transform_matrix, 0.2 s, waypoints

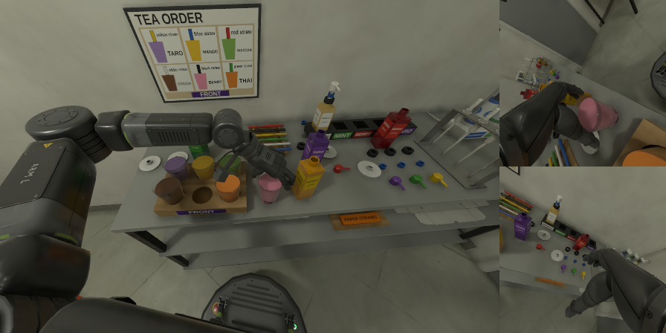R 382 -431 365, 0 0 -100, 100 0 0, 96, tips 15 -12 123, 21 106 124, 4 106 125, -13 107 122, -28 104 102. L 418 8 109, 24 -4 -97, 18 98 0, 96, tips 15 8 124, 24 -103 125, 6 -102 125, -10 -40 66, -22 -39 60. Base. Head 10 45. Camera 112 13 531, 63 12 -76, 17 -98 -2
right matrix: -0.002 1.000 -0.003 0.382 1.000 0.002 0.003 -0.431 0.003 -0.003 -1.000 0.365; gripper: 0.096; thumb: 0.015 -0.012 0.123; index: 0.021 0.106 0.124; middle: 0.004 0.106 0.125; ring: -0.013 0.107 0.122; little: -0.028 0.104 0.102
left matrix: -0.955 0.176 0.239 0.418 0.171 0.984 -0.044 0.008 -0.243 -0.001 -0.970 0.109; gripper: 0.096; thumb: 0.015 0.008 0.124; index: 0.024 -0.103 0.125; middle: 0.006 -0.102 0.125; ring: -0.010 -0.040 0.066; little: -0.022 -0.039 0.060
base: 0.000 0.000 0.000
head: 0.176 0.787

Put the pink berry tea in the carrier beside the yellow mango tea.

right matrix: -0.002 1.000 -0.003 0.382 1.000 0.002 0.002 -0.431 0.002 -0.003 -1.000 0.365
left matrix: -0.955 0.176 0.240 0.419 0.171 0.984 -0.043 0.008 -0.244 0.000 -0.970 0.101; thumb: 0.015 0.009 0.124; index: 0.024 -0.102 0.125; ring: -0.010 -0.040 0.065; little: -0.021 -0.039 0.060
head: 0.175 0.786
